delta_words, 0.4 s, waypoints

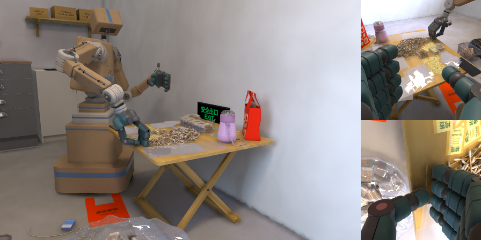R -207 378 1280, 36 92 18, 82 -40 42, 2, tips 0 1 172, 43 29 183, 14 29 183, -14 29 183, -43 29 183. L -151 141 1984, 10 24 -96, -99 0 -11, 75, tips 0 52 180, 43 -49 184, 14 -49 184, -14 -49 184, -43 -49 184. Camera 883, 0 20 98, 100 -1 0

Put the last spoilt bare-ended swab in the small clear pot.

R right 1 down 3 close 1t500501500i500500500m500500500r500500500l500500500 L right 0t500500500i500500499m500500500r500500500l500500500
